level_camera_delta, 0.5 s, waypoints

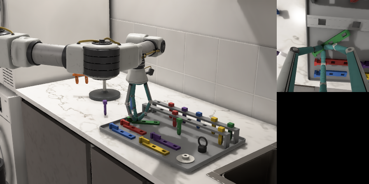R -4 561 1399, 0 100 0, 29 0 -96, 5, tips 0 -8 199, 9 5 199, -7 6 200. Base. Camera 588, 0 31 95, 100 0 0

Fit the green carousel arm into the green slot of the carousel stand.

R484430525500518500495t500506498i493497498m507493497 B500500500
